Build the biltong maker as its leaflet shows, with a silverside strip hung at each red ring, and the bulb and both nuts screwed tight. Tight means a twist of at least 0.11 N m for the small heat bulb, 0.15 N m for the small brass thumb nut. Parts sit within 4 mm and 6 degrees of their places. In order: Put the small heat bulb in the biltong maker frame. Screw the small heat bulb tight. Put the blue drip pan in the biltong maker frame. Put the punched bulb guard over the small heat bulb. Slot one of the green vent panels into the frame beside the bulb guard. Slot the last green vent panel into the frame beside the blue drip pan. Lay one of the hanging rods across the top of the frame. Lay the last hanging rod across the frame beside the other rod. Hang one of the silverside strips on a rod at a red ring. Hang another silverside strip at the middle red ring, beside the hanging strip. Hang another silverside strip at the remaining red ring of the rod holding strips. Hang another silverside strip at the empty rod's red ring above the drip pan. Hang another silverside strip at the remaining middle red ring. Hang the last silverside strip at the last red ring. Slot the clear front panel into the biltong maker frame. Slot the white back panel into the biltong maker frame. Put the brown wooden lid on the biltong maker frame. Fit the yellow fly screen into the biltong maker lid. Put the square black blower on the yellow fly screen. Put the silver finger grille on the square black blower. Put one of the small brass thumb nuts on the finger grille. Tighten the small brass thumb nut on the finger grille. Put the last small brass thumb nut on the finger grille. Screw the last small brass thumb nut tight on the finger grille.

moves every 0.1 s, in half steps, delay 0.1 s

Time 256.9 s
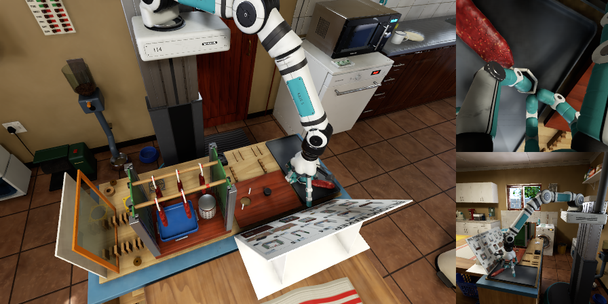C550 R572685372499600496402500520013t500486633i613464629m509512633r491512633l387463629e514549414

Rt500505500m497496500r503496500
Rt500505500m497496500r503496500
Rt500505500m496495500r504496500
Rt500500499m498498499r501500499
Rt500502498i498500502m498498497r501498498l501500501
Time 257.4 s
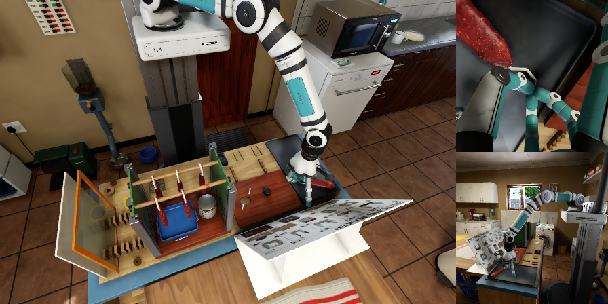C550 R572685372499600496402500520002t500492634i613464629m506507634r494507634l387463629e514549414

Rt500503496i495502505m498498496r502498497l504501504
R496498502i494502505r502498498l506502506
Rt500504497i494502505l507502506
R494498501t500503498i494502505m498498499l506502505
R494498501i494502505
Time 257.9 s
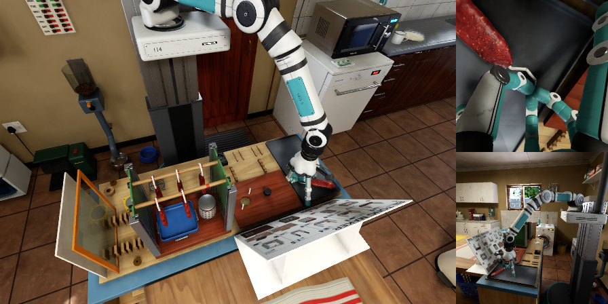C550 R572685372500600496402500520002t500491633i606466635m506507633r495507632l392465634e514549414

Rt500504497
Ri497501502m498498498
R498488500l503501502
R502466500
R510444499i495502503l501501501
